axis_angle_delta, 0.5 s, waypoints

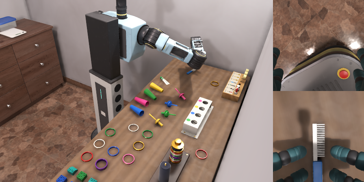R 498 -307 814, 18 -1 -98, -6 -100 0, 28, tips 19 -22 109, 19 22 109, -19 22 109, -19 -22 109. L 144 252 429, -8 23 -97, 82 -54 -19, 112, tips 19 66 131, 19 -66 131, -19 -66 131, -19 66 131. Base. Camera -891 -974 1665, 60 54 -59, 67 -74 0

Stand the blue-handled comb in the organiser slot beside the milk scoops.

right position: -0.3 0.3 -4.0; rotation: 0.51 0.71 0.49 1.0; gripper: 2.8; thumb: 0.0 0.0 0.0; index: 0.0 -0.1 0.0; middle: 0.0 -0.1 0.0; ring: 0.0 0.0 0.0
left position: 0.0 0.0 0.0
base: 0.0 0.0 0.0
